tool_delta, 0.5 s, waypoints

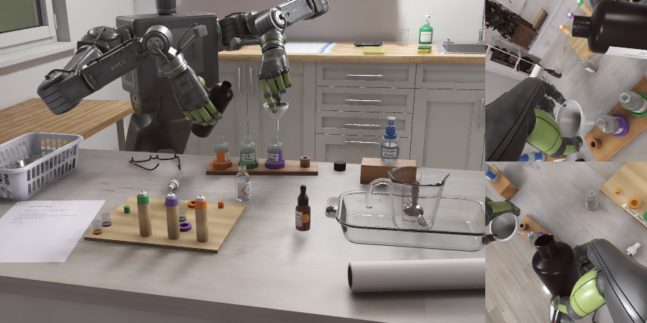R -84 337 1426, 41 60 69, 29 63 -72, 48, tips 15 16 124, 21 79 125, 4 80 125, -13 77 122, -28 76 109. L 76 333 1408, 24 97 -8, 25 2 97, 36, tips 15 -12 124, 15 -82 125, 6 -45 62, -10 -43 56, -22 -42 51. Base. Camera 512, -1 32 95, 100 3 0

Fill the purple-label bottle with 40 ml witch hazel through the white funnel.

R500499500500500500485t504548481i499473493m500484495r501494498l500500500 L499502501502502499485t501485498i501515498m500500500r500501500l500500500 B500500500
